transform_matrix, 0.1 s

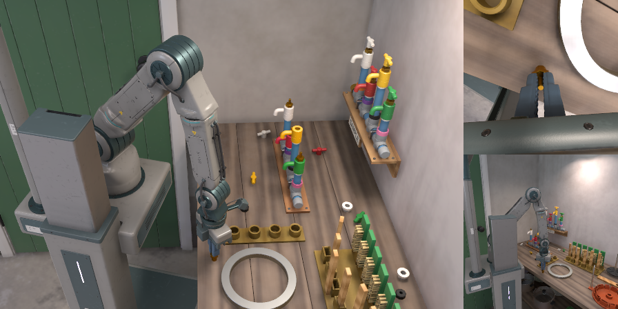R -39 -319 802, 0 0 -100, -69 -73 0, 6. Base. Camera -893 -564 1898, 75 17 -64, 23 -97 1
matrix: 0.727 -0.687 -0.002 -0.039 -0.687 -0.727 -0.001 -0.319 -0.001 0.002 -1.000 0.802; gripper: 0.006
base: 0.000 0.000 0.000

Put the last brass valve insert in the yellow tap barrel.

matrix: 0.727 -0.687 -0.002 -0.038 -0.687 -0.727 -0.002 -0.319 0.000 0.003 -1.000 0.809; gripper: 0.000
